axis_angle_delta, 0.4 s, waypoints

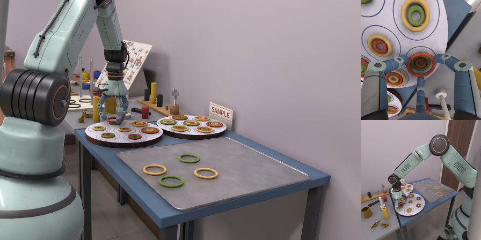R 379 370 47, -1 0 -100, 21 98 0, 62, tips 0 -38 146, 35 20 147, -34 20 146. Base. Camera -294 -832 419, 62 74 -26, 78 -63 5

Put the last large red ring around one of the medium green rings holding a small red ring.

position: 0.1 0.1 -1.2; gripper: 4.8; thumb: 0.0 0.3 -0.1; index: -0.4 -0.3 -0.1; middle: 0.4 -0.2 -0.1
